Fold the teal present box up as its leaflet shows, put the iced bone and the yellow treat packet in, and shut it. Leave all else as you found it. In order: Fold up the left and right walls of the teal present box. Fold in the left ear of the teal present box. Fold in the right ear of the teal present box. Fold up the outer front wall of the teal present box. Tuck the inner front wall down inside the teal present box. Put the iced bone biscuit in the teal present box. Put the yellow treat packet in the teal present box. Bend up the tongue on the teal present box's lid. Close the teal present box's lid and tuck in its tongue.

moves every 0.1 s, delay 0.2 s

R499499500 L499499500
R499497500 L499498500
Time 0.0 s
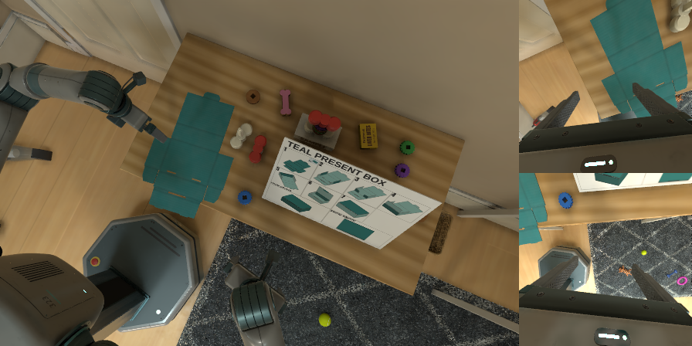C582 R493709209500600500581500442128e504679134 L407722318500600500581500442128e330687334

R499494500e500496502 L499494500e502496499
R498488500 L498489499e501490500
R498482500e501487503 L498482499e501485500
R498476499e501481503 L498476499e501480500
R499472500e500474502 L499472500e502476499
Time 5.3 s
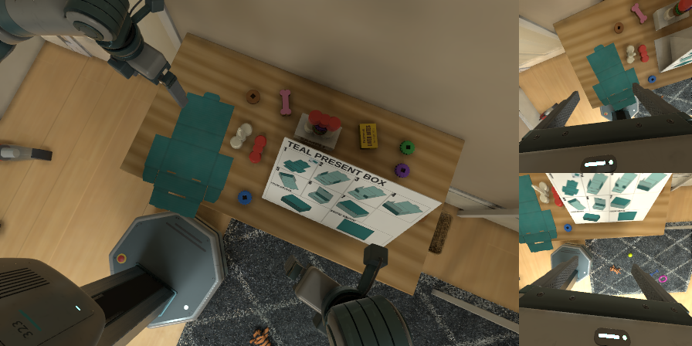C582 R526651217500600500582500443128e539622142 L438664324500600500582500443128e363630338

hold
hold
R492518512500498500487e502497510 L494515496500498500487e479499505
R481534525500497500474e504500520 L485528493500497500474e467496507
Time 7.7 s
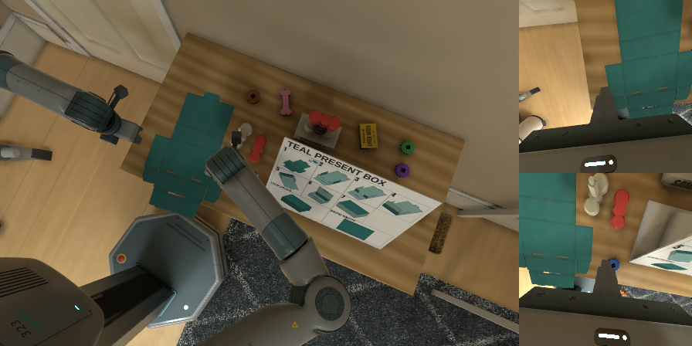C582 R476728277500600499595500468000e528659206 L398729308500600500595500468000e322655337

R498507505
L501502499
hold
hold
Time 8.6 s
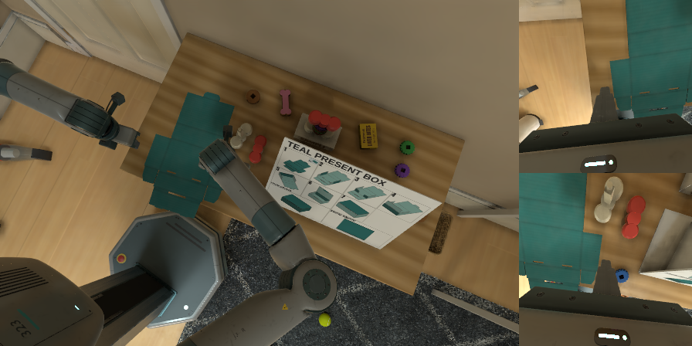C582 R472735282500600500595500470000e523664213 L394735306500600500595500470000e318659335

hold
hold
R502518501498500496500 L502518501501500505500
R502534502497500491500 L503534502502500509500
R502543503496500488500 L504542503503500512500
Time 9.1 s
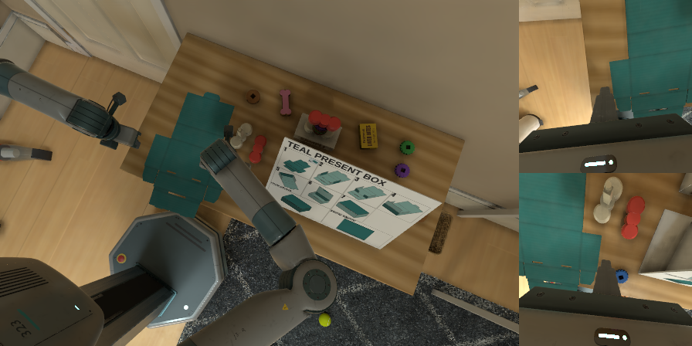C582 R473735282500600500595500470000e523664213 L395735306500600500595500470000e318659335

R502538504497500488500 L504538504504500512500
R502528502 L504528502503500509500
R501520500499500496500 L502519500
R501513500 L502512500
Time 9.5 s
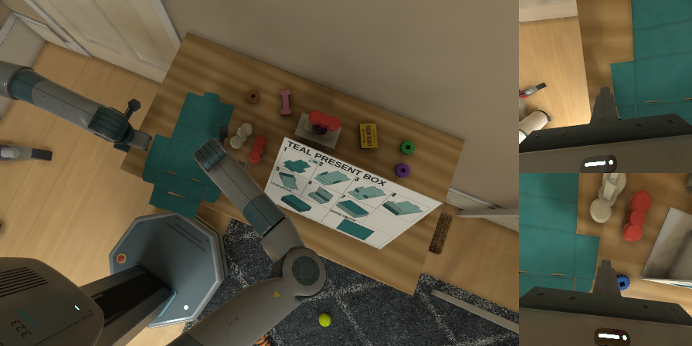C582 R473746283511599496595488470000e518668218 L396746307489599503595511470000e327665334

R501509500 L501508500
R501506501 L501507500
hold
hold
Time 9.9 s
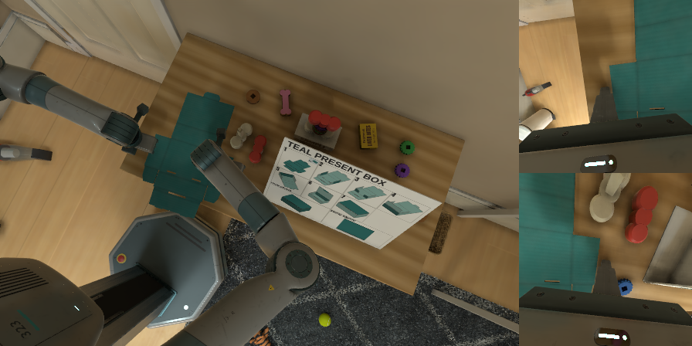C582 R473751283515599495594484471000e516670220 L396750307485599505594516471000e331668333

R497505502 L505505499
R493503503 L509504498e501499501
R490503504 L512504497
R490503504 L514504496
hold
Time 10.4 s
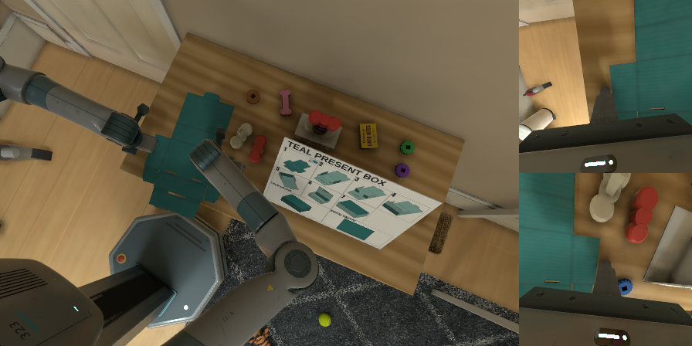C582 R473751283515599495594484470000e515670221 L396750307484599505594517471000e332668333

R497503501
hold
hold
R498501501 L507502498
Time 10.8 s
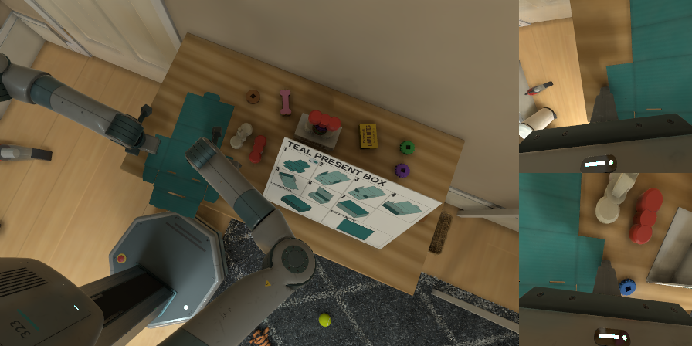C582 R470751284516599495594483470000e514671222 L397750307483598505594518471000e334668333

R498499501 L507499498
R497495501 L508496498
R497491501 L507491498
R495486502 L508486498
R493484503501500503500 L509484498499500497500
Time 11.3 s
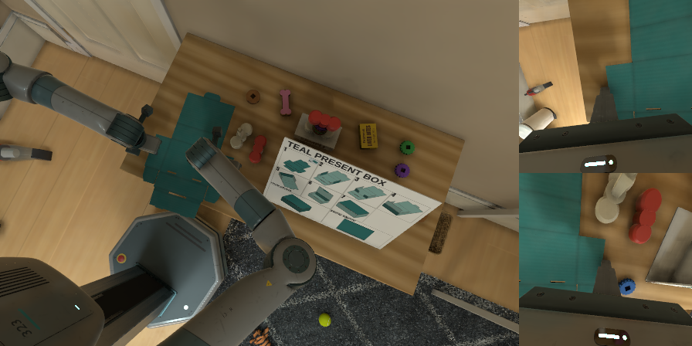C582 R471750284516599495594483470000e515670222 L398750307483598505594518470000e335668333

R488483504502500505500 L513482497498500494500
R484483505503500508500 L517482495498500491500
R481484506503500511500 L521482494497500489500
R478485507503500512500 L524484493496500488500
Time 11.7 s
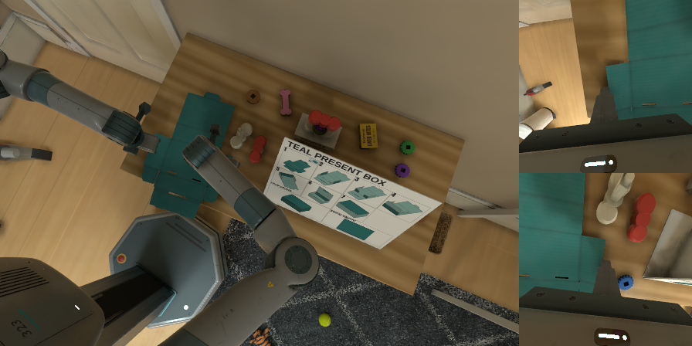C582 R469744284514599495594485470000e515668222 L400745306485599504594515470000e335666334

R474491509504500513500 L529490492496500488500
R472497509504500513500 L531496491496500487500
R472504509504500514500 L532503491496500487500
R473509509504500514500 L531507492495500487500e486507496
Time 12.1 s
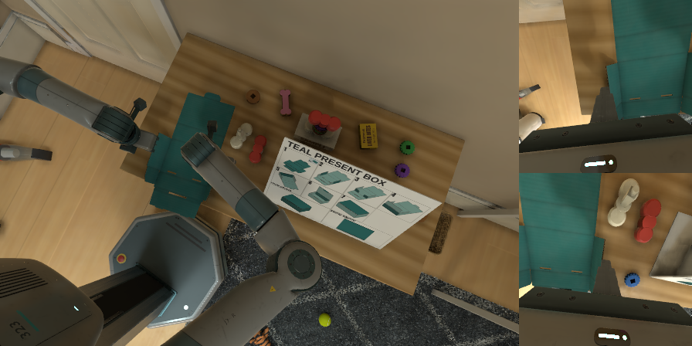C582 R463738286503600499595497470000e517666222 L406738304497600501595503470000e332664335

R476509508504500513500 L527508492496500487500e483507496
R478512507504500513500 L524512492496500487500
R481516506504500513500 L521516493497500487500
R484519505504500512500 L518518495496500489500
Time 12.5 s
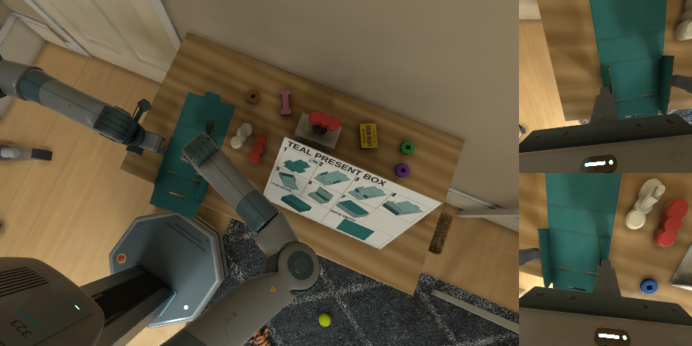C582 R454740289489599504595512470000e516670220 L415740301511599496595488470000e332666334

R488520504503500509500 L515519496497500491500
R491519503 L511519497
R492520503 L510520498499500497500
R493521503 L509520498
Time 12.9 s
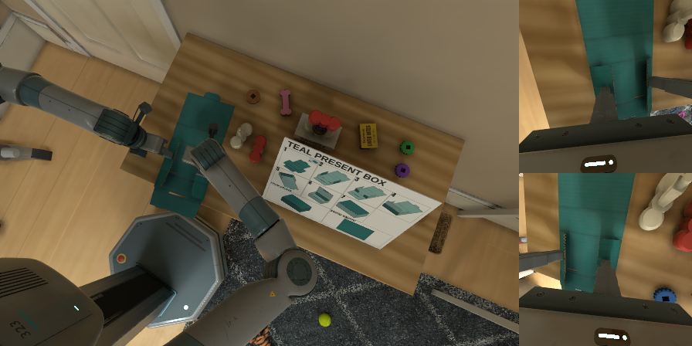C582 R449744291477597508592524470000e515675216 L420744300523597493593476471000e328670332

L508519498
R495517502499499501500
L506515499
hold
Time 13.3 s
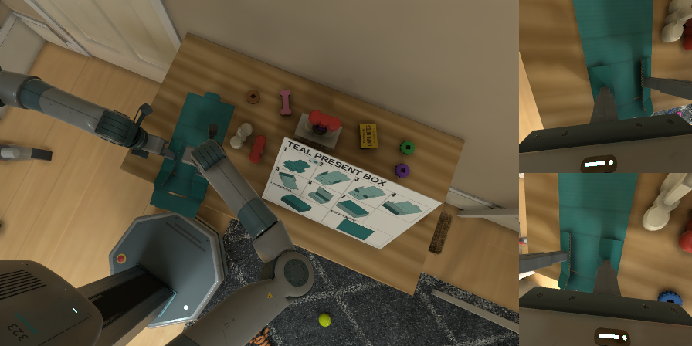C582 R448746291476597508592525471000e514677216 L421746299525597492592474471000e327672331

hold
hold
hold
hold
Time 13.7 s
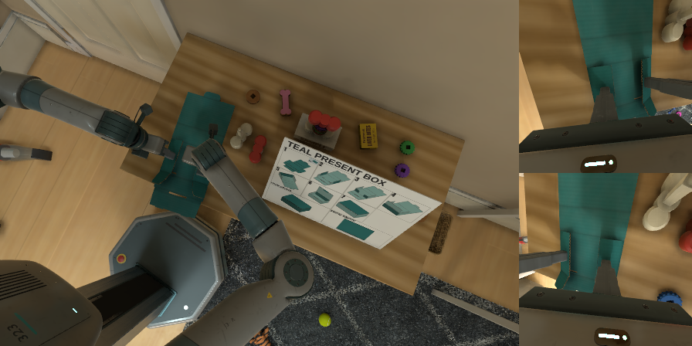C582 R448746291476597508592526471000e514677216 L421746299525597492592474471000e327672331

hold
hold
hold
R499510501 L503510500
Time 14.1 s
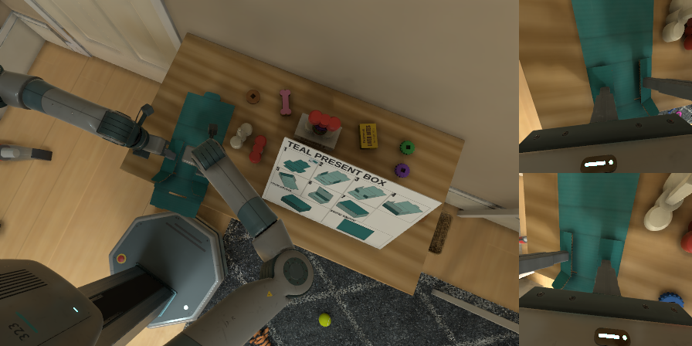C582 R447747291475597508592526471000e514677217 L421747299525597492592474471000e328673330

R502503500 L501502501500500501500
R506495499499500498500 L497494502501500503500
R512487497498500494500 L490486504502500507500
R519482495497500489500 L483482506503500511500
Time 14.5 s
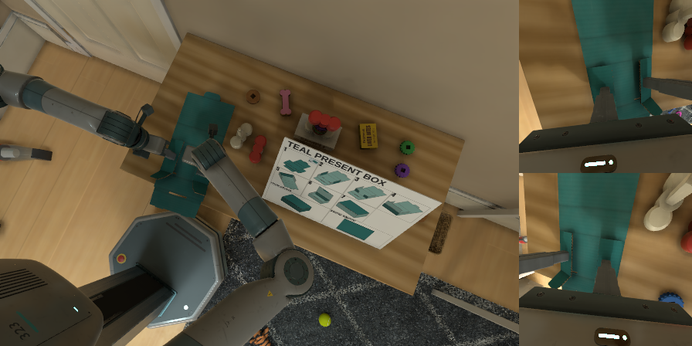C582 R447746291475597507592526471000e514677216 L421746299524597492592474471000e328673330

R526482492496500486500 L476482507504500514500e502477510
R530486490495500484500 L472486508505500516500
R533494490495500484500 L469493509505500517500
R533499491494500485500 L469500509505501516500
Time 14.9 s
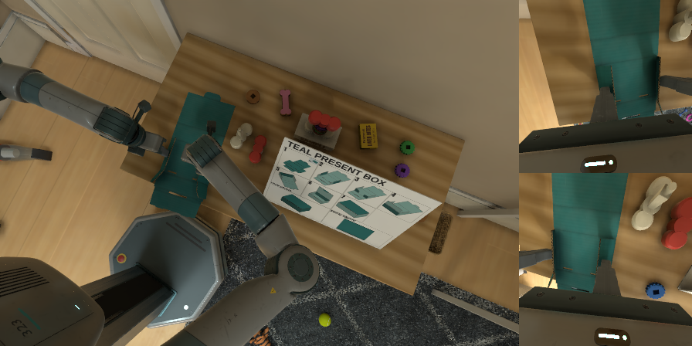C582 R453741289487599504594514470000e516672219 L415741301513599496595486470000e330668333

R527497495491500492500 L474504502503508511500
R518490501487500499514 L481504493502515506500
R510485505484500505508 L486504486500521502500
R505483508483500508511 L488504483500523500500
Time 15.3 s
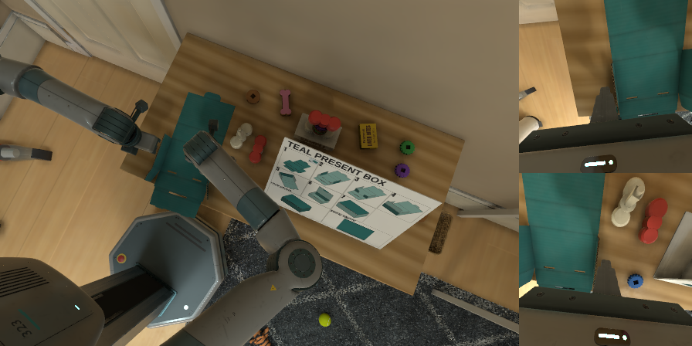C582 R463739287501600496595498470000e517667222 L406740303498600501594502466000e332664334

R501487512482500508500 L489503482499524499500
R498491515482500508517 L489503482499524499500
R494497518482500508500 L489503482499524499500
R492500520482500507530e457493545 L489504482499524499500
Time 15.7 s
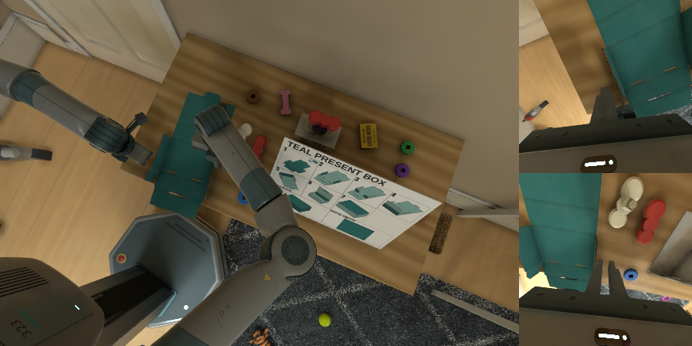C582 R465734289494598479595500470014e513663229 L402741298498600501584503445000e330664335

R492501521482500507500e451489549 L490503482499524499500
R492501521483500506500e448485547 L490503483499523499500
R495501515489500505500e460489536 L493502488499516500500
R498501509 L497502493499509500500
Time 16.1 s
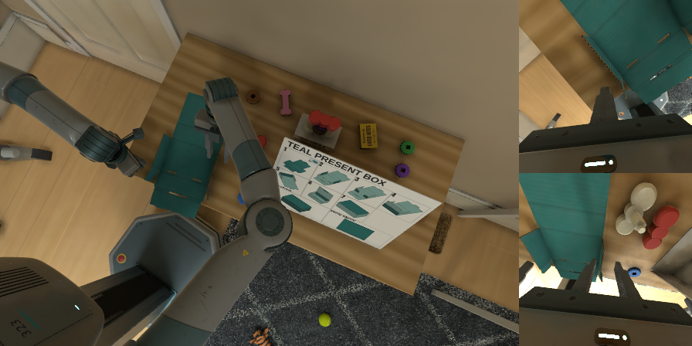C582 R462733296484589457595502470044e501660243 L397741292500600501563501422000e328664334

hold
R502502500500500500500
hold
hold
